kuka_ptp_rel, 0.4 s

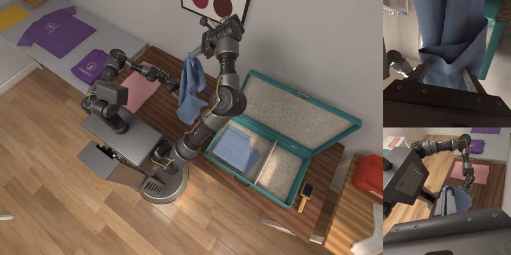R joints 141 20 -117 65 -43 93 65, 491 -91 659, -36 65 -67, 87 49 0, 2. L joints 85 32 -119 99 22 35 -102, 490 -11 279, -18 -98 -3, 98 -18 -1, 80. Torso joints 777. Base. Camera -15 -450 1261, 31 24 -92, 56 -83 -3

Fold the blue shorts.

R: GRIP(0.0)
L: PTP_REL {A1 0.06, A2 -0.16, A3 0.03, A4 0.29, A5 -0.13, A6 -0.46, A7 -0.05}
L: GRIP(60.0)
